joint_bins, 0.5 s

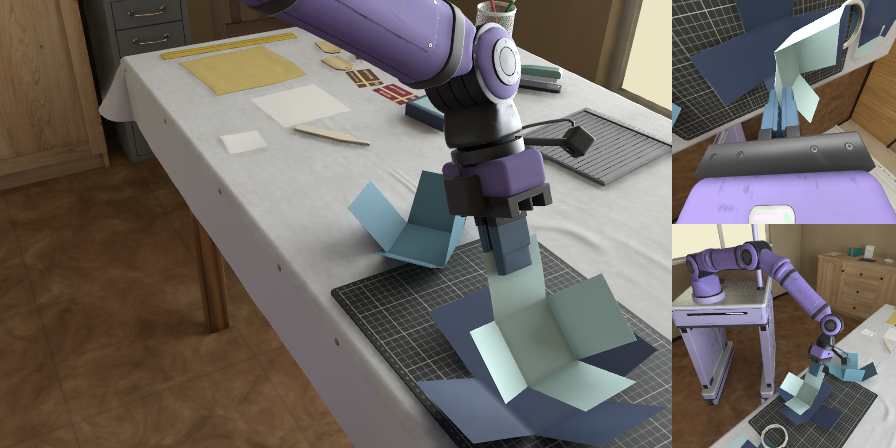R joints -52 73 -4 50 -27 62 17, 830 505 891, 34 -31 -89, 65 -60 46, 2. Camera 827 -93 1319, -24 79 -56, 96 29 0

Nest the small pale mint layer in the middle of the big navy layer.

129 155 128 105 129 125 130 0
